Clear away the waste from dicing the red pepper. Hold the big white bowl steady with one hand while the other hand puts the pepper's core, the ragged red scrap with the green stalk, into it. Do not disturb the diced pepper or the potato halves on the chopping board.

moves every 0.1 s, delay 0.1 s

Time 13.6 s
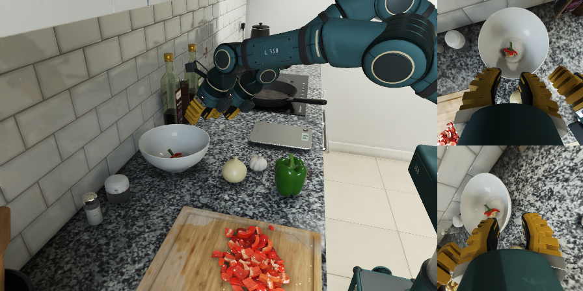C530 R505600466440578518567537565040e606517448 L489589439457586525563509577031e577531377

done
